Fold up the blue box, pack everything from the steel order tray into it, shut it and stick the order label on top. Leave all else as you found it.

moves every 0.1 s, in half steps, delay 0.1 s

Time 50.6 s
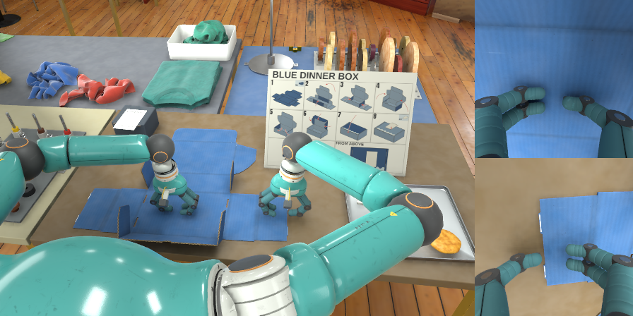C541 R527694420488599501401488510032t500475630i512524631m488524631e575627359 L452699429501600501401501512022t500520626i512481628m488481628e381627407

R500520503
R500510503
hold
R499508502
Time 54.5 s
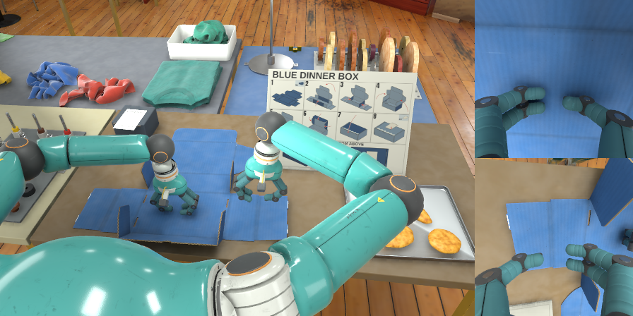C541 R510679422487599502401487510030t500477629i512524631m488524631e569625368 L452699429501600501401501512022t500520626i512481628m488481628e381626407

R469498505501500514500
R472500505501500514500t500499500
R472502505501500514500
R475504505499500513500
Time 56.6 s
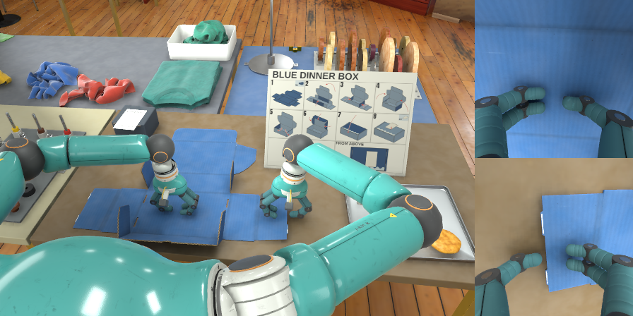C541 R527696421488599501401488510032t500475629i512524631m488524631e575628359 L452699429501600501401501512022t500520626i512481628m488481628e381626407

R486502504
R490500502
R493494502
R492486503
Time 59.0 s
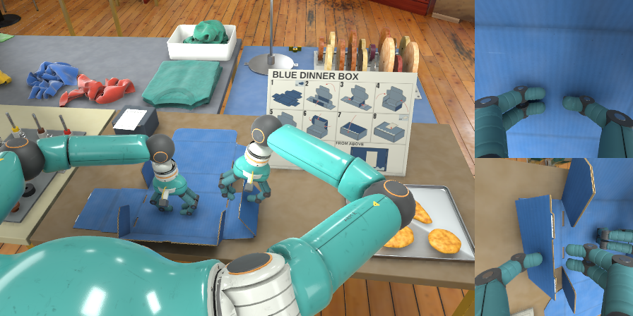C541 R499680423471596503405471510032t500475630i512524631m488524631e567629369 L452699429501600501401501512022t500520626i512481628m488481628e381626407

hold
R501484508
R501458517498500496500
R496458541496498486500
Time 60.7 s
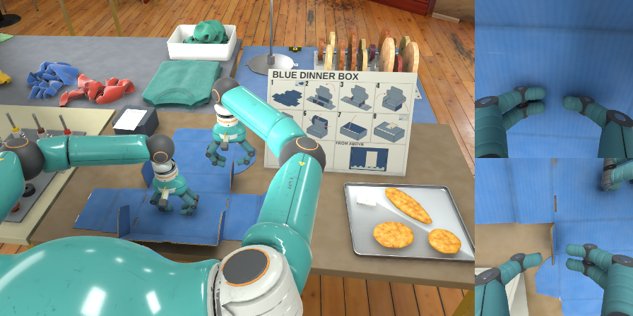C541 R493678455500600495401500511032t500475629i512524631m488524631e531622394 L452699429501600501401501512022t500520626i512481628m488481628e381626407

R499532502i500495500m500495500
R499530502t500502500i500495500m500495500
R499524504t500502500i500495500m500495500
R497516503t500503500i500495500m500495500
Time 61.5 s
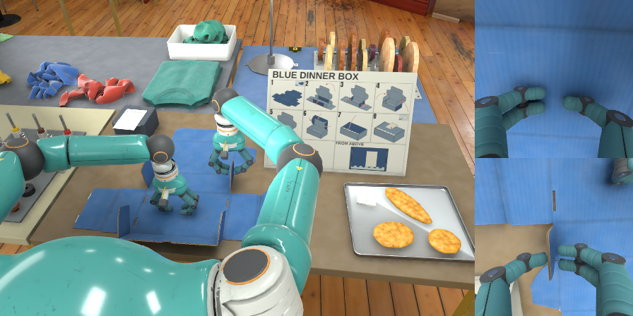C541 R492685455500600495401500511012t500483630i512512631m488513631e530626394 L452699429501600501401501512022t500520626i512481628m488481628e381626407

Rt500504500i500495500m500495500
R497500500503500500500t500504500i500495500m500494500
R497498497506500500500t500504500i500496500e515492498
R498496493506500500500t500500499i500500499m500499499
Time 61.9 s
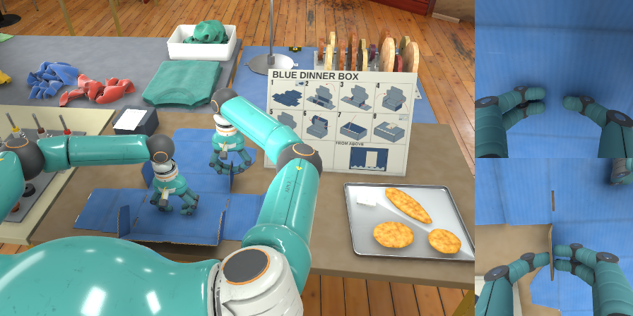C541 R492685455500600496401500511002t500488630i512507631m488507631e530626394 L452699429501600501401501512022t500520626i512481628m488481628e381626407

R499494489511500499500t500504496i500497497m500497497
R498492485517500499500t500508494i500494495m500494495
R497492479521500497500t500510493i500492495m500492495
R497490473523500498500
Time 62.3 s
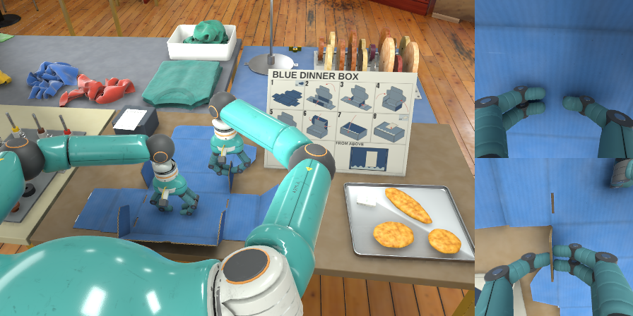C541 R491684452501600505401500511000t500489629i512505630m488505630e537625392 L452699429501600501401501512022t500520626i512481628m488481628e381626407

R498492469520500499500t500509495i500492496m500492496
R497494463517500499500 L493530496
R494500461514500499500t500510494
R494506458511500499500i500491495
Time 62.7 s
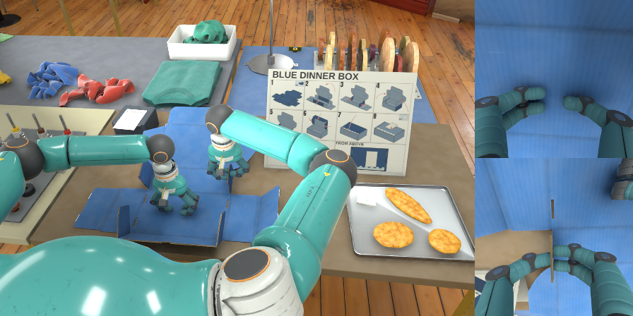C541 R491682446503598522401500511000t500490629i512505630m488504630e546626387 L452699428501600501401501513022t500520626i512481628m488481628e381626407

R496512456
R497518458494500500500
R496524462489500501500
R496530468487500499500
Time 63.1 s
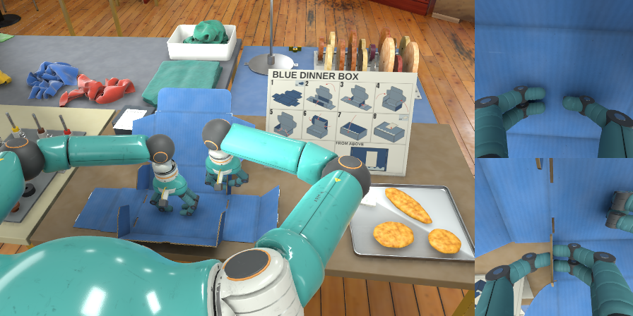C541 R490683438503596527401500511000t500490629i512505631m488504630e551627384 L452699428501600501401501513022t500520626i512481628m488481628e381626407

R498536472487500499500
R498540477489500501500
R499532486490498502500
R500522497t500509495i500490493m500492497
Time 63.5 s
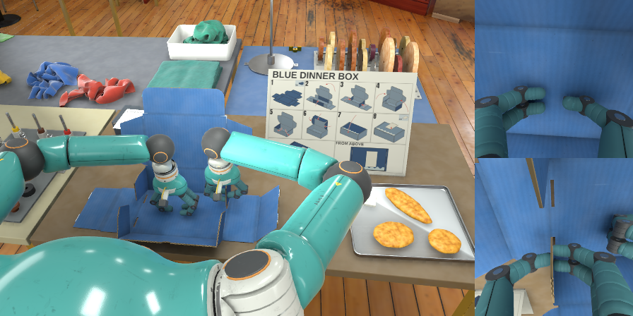C541 R489688432502598520401500511000t500490628i512505631m488505630e552630383 L452699428501600501401501513022t500520626i512481628m488481628e381626407

R502514501496500499500
hold
hold
R500512503 L477488499i500497503m500497503
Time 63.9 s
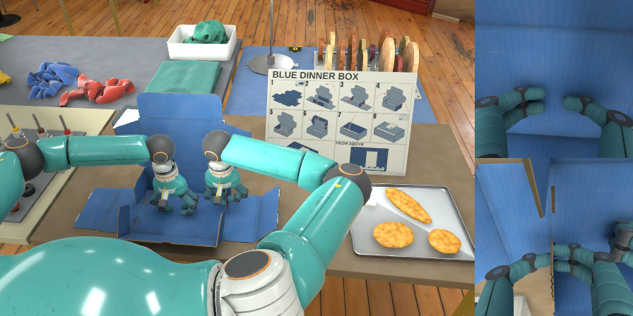C541 R489689431502598518401500511000t500490628i512505631m488505630e552630383 L452699428501600501401501513022t500520626i512481628m488481628e381626407

R499514504 L463446497496496505500t500504504m500496503
R499512504 L460414497497496503500t500503502i500497501m500497501
R502512501 L455410490498498506500t500502500m500497500
Rt500508497i500490492m500493497 L442426479500500516500i500498500m500498500
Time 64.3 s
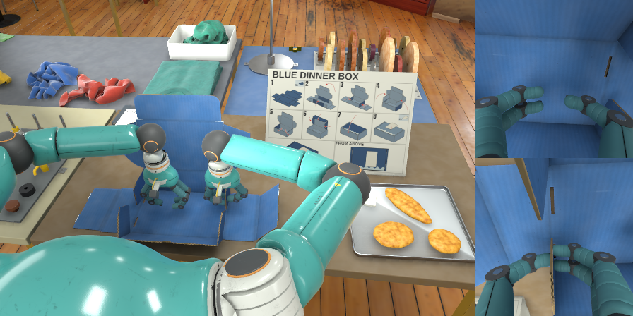C541 R489690431502598518401500511000t500490628i512505631m488505630e552631383 L445688428499600499401499511028t500523629i512478630m488478631e375621407

L431440469502500523500t500501500
L428448464502500525500e470448492
L426452460500500527500
L430464452500498524500
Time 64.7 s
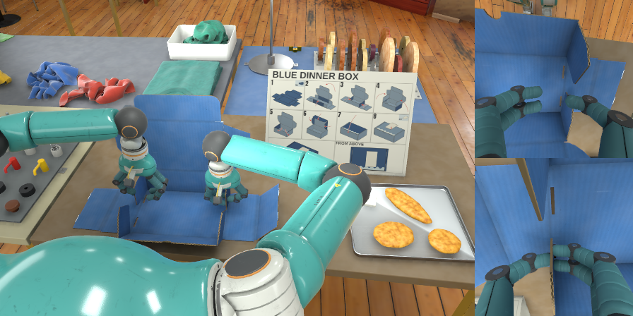C541 R489690431502598518401500510000t500490628i512505631m488505630e552631383 L431673422485599501402485511032t500525629i512476630m488476631e367609405

L436478442500498518500
L445496426499500510500
L453516420
L463544430
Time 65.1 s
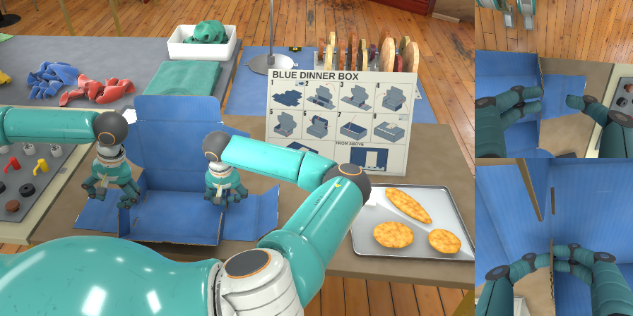C541 R489690431502598518401500510000t500490628i512505631m488505630e552631383 L417667409472596502404472510032t500525629i512476630m488476631e358604402

L475560449
L488544474
Ri500490491
hold
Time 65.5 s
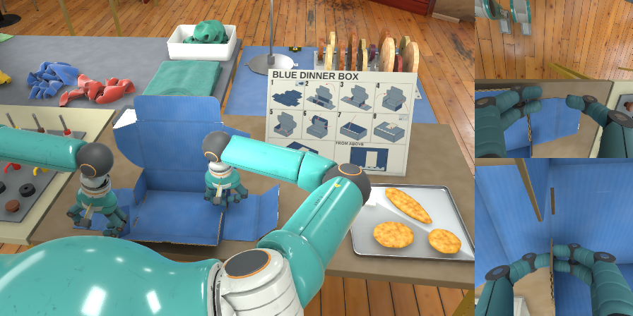C541 R489690431502598518401500510000t500490628i512505631m488505630e552631383 L411676397472596502404472510032t500525629i512476630m488476631e353609400

hold
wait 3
L500504503
hold
hold
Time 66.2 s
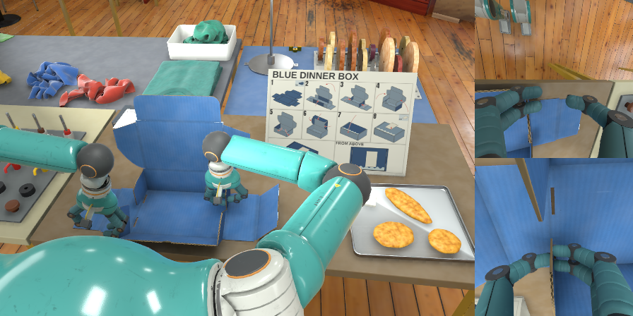C541 R489690431502598518401500510000t500490628i512505630m488505630e552631383 L411677397472596502404472510032t500525629i512476630m488476631e353609400

hold
L507498519
L513494537501500498500
L510496546
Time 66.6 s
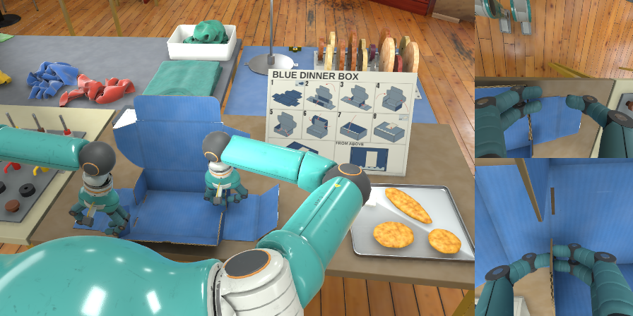C541 R489690431502598518401500510000t500490628i512505630m488505630e552631383 L412676400472596502404472510032t500525629i512476630m488476631e353609400

L506500548
L505504546e510494504
L505508546502500501500
L505510546
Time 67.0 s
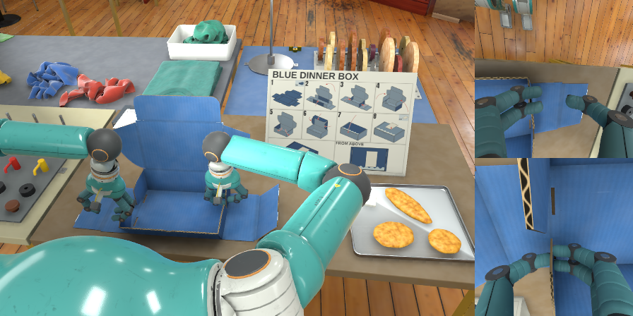C541 R489690431502598518401500511000t500490628i512505630m488505630e552631383 L413676410473596502404473510031t500525629i512476630m488478629e355608401

L505512546m500497502
L503512545
Rt500507498i500489491 L503512542m500497502
L503510540m500497502
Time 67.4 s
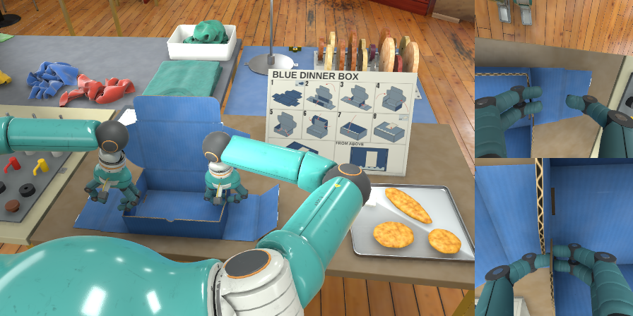C541 R489691431502598518401500510000t500490628i512505630m488505630e552631383 L414677419473596503404473510031t500525629i512477630m488477630e357609402

L501510538i500499501
L500512537
L500514534i500498502m500501499
L500516527
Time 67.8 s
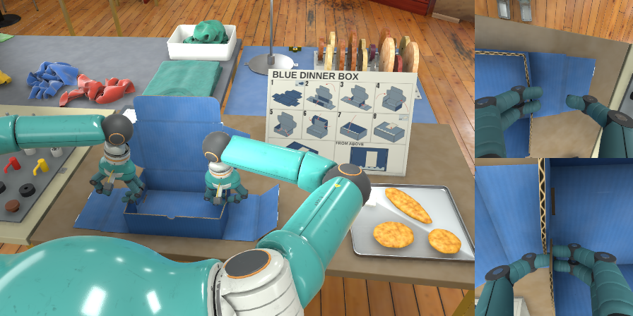C541 R489691431502598518401500510000t500490628i512505630m488505630e552631383 L414679427473596502404473510032t500525629i512478629m488475632e360611403

L500520521
L499522513i500496503
L499524507
L499524504i500495503
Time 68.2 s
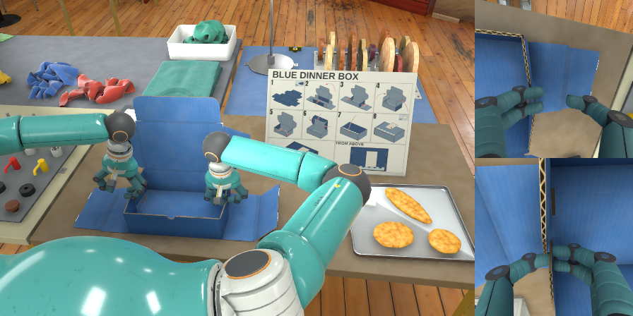C541 R489691431502598518401500510000t500489629i512504630m488504630e551631383 L415681431473596503404473510029t500525629i512479629m488479628e361612403

Li500494504m500495504
Li500493504m500494505
Li500492504m500492505
Li500491505m500491506
Lm500490506
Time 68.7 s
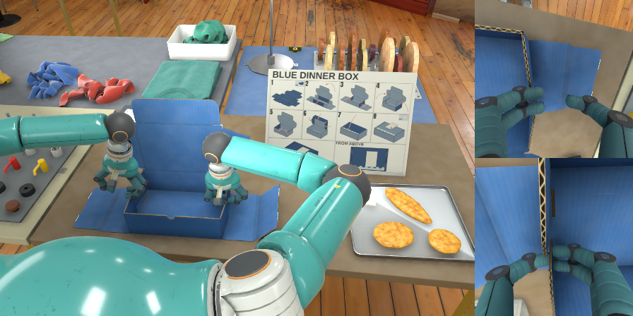C541 R489691430502598518401500510000t500489629i512504629m488504630e551631382 L415681431474597503404474510028t500525629i512479629m488481628e361612403

L497522500i500491505m500489506
L497524500i500491505m500489506
Li500491505m500488506
Li500490505m500488506
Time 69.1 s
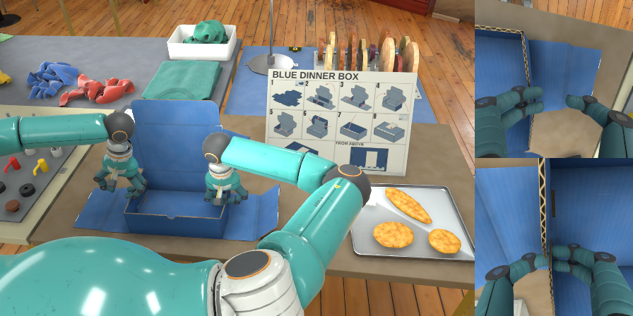C541 R489691430502598518401500510000t500489629i512504629m488504630e551631382 L415681431475597503404474510030t500525629i512478630m488479629e361612403

Lm500488506
Rt500509496i500490493 Li500490505
Lm500489505
Ri500491493 Li500491505
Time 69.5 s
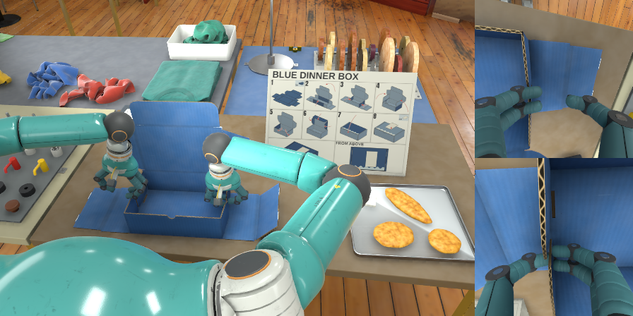C541 R489691430502598518401500510000t500489630i512504629m488504630e551631382 L415681431475597503404475510032t500525629i512476630m488476631e361612403

R499498504t500504498i500495497m500497499
R499494504t500499500i500499500m500499500
R499490504t500498500i500502500m500501500
R500488503t500497499i500503499m500503499 Lm500492505
